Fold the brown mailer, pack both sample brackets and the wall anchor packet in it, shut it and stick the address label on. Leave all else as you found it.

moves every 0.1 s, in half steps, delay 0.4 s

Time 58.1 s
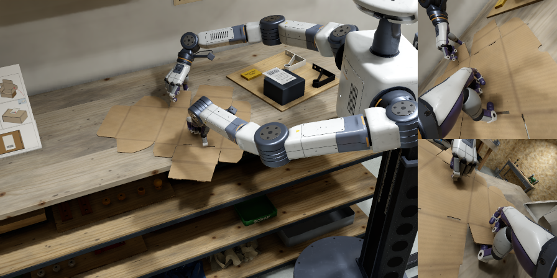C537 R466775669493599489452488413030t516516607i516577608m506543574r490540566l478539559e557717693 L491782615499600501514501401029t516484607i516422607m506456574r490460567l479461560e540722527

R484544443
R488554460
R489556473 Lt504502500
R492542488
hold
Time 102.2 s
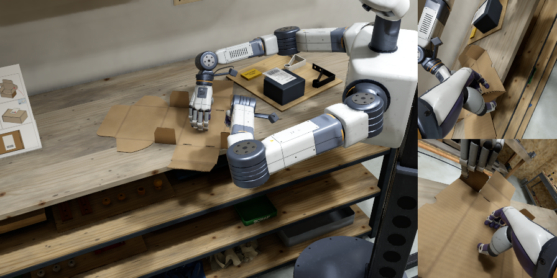C537 R493777633501600503480503402049t515513625i521577625m504579625r488581622l473583609e569723683 L519768597480598503487500401022t515479624i516428626m506456575r490459566l478461559e520709491

Ri499513501 Lt500495500i499506500
Ri499514501
Lt500495500i500506500
Rm500505501 Lt500496500i501507500
Ri500515500 Lt500496500i501507500
Lt500496500i501507500
Ri500516500 Lt500496500i501507500
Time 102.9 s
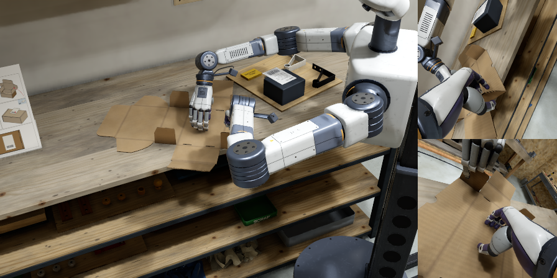C537 R493777633500600503480503402051t515513625i521578625m504581625r488581622l473583609e569723683 L519769597480598503487500401016t515475624i515432626m506456575r490459566l478461559e520709491

Lt500496500i501506500
Rm499503501 Lt499495500i500507500
Ri500516499 Lt499495500i500506499
Ri500517499 Lt500495500
Rm500502501 Lt500495500
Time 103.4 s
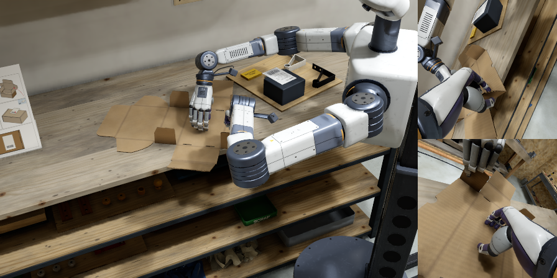C537 R493777633501600503480503402052t515513625i521578626m504582625r488581622l473583609e569723683 L519769597480598503487500401006t515470624i516441626m506456575r490459566l478461559e520709491

Lt501497499i501503499
Lt501490496i502511496m500500497r500500498l501500499
Ri501515500 Lt502483493i503518492r500500497l501500497
Rm499502502 Lt502481493i504520491m500500497
L496502501m500500497r500500497l501500497
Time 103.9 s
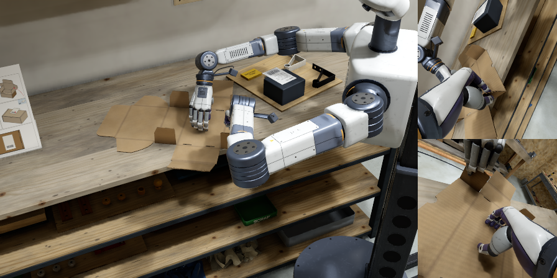C537 R493778633500600503480503402052t515513625i521580625m504582625r488581622l473583609e569723683 L519769597480598503487500401000t515464625i517448626m506456575r490459566l478461559e520709491

Rm499501502 Lt502482493m500500497r500500497
Lm500500497l501499498
Lm500500497r500500497l500500498
Ri501513500
Ri501512500 Lm500500497r500499497l500500498
hold
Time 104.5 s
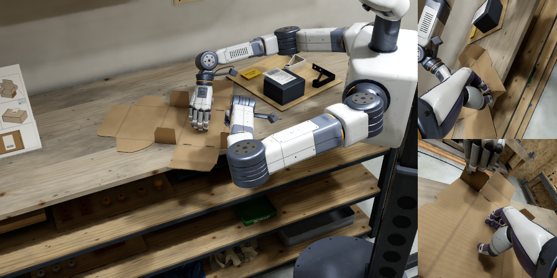C537 R493777633500600503480503402053t515513625i521582625m504581625r488581622l473583609e569723683 L519769597480598503487500401000t515462624i517450625m506456570r490460562l479461556e520709491

Lm500500497r500499498l500499498
Ri500511500 L488496501
L476484504498502497500m500499498r500499498l500499499
Ri500510500 L463478506497500492500
Ri501510500 L457478507496500483500
L453482505498500475500r500499499l500499499
Ri501509500 L451484506496500469500e492494520
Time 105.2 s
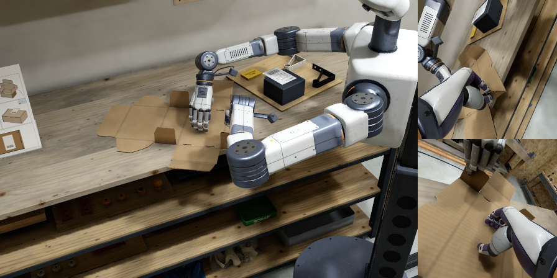C537 R493777633500600503480503402053t515513625i521582625m504581625r488581622l473583609e569723683 L519768598480598503487500401000t515462624i517450625m506456564r490459557l478460552e520709491

Ri501508500 L454488507496500464500e488498532
L452492508494500463500
Ri501506500 L451496509496498464500
L448500508497498466500
Ri501505501 L448504508497500473500
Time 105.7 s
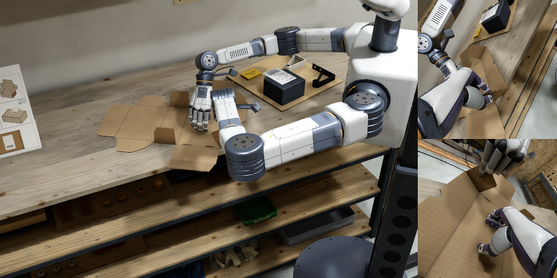C537 R493777633500600503480503402053t515513625i521583625m504581625r488581622l473583609e569723683 L511763599496600500486499401000t516463624i517450625m506455563r490457556l478459551e518706495

Ri501504501 L448508508497500485500
Rm500502501 L449514510498500494500
Ri501503500 L451520509
L452524508500500500500
Ri501502500m501502501 L456530506t500481493
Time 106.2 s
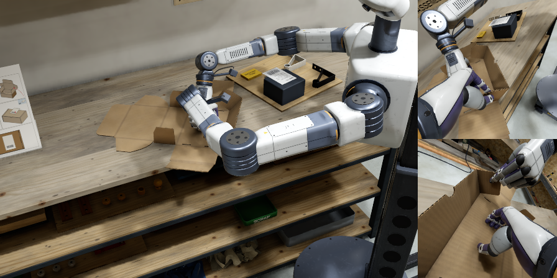C537 R493777632500600503479503402053t515513625i521583625m503580625r488581622l473583609e569723683 L501762600526596496486500401000t516463624i517450625m506455563r490457556l478458550e515710505

Rm501502501 L464526504
Ri501501501 L479516502
L486512500
Ri501500501 Lt497480492i503517492
Ri502500500
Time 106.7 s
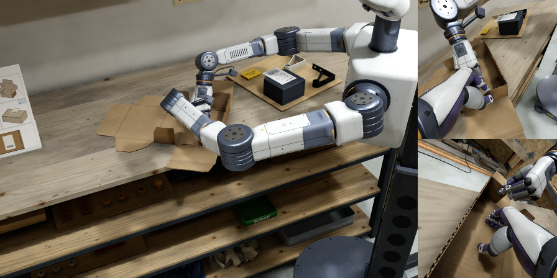C537 R493777632500600503479503402053t515513625i521583625m504580625r488581622l473583609e569723683 L491766602530595496486500401000t516463624i517450625m506455563r490457556l478458550e514713514

Ri502499500
hold
Ri502498500m500503500 Lt497485494i501513494
Lt499495498i500505498
Lt500501500i500499500
Ri501497501m500503501 Lt500503500i500497500
Lt500505500i501495500
Ri501496501 Lt498516500i499478500m500501505r500500503l500501503
